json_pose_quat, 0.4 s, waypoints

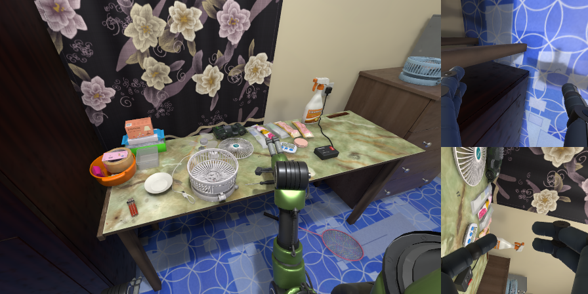R 594 -373 871, 96 -26 -5, 13 28 95, 42, tips 0 -30 130, 12 29 131, -12 29 131. L 412 216 384, 50 -1 -87, -86 2 -50, 126, tips 0 75 145, 12 -74 147, -12 -74 147. Camera 115 -26 1299, 76 -23 -61, -29 -96 0
{"right": {"position": [0.594, -0.373, 0.871], "rotation": [0.604, 0.502, 0.525, 0.330], "gripper": 0.042, "thumb": [0.000, -0.030, 0.130], "index": [0.012, 0.029, 0.131], "middle": [-0.012, 0.029, 0.131]}, "left": {"position": [0.412, 0.216, 0.384], "rotation": [0.183, -0.674, 0.692, -0.185], "gripper": 0.126, "thumb": [0.000, 0.075, 0.145], "index": [0.012, -0.074, 0.147], "middle": [-0.012, -0.074, 0.147]}}

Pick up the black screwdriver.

{"right": {"position": [0.577, -0.375, 0.855], "rotation": [0.545, 0.733, 0.125, 0.388], "thumb": [0.000, -0.030, 0.129], "index": [0.012, 0.030, 0.130], "middle": [-0.012, 0.030, 0.130]}, "left": {"position": [0.413, 0.216, 0.384]}}
